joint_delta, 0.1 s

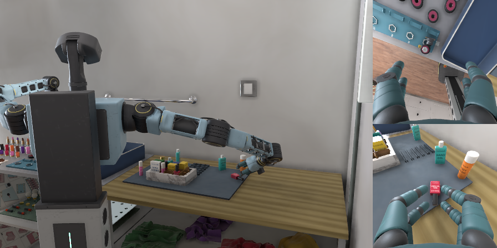R joints 124 108 -146 48 156 -76 -20, 312 -652 64, 69 45 -57, 54 -84 0, 23, tips 19 -20 131, 19 20 131, -19 19 131, -19 -19 131. L joints 111 53 -100 89 -78 97 -54, 509 285 254, 0 0 -100, 0 -100 0, 112, tips 19 66 131, 19 -66 131, -19 -66 131, -19 66 131. Torso joints 661. Base. Camera -1180 -402 599, 98 1 -20, 0 -100 -2

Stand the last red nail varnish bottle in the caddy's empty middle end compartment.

R682565481491321482552499t500500500i500500500m500500500r500500500 L500499500499500500500500 B500500500
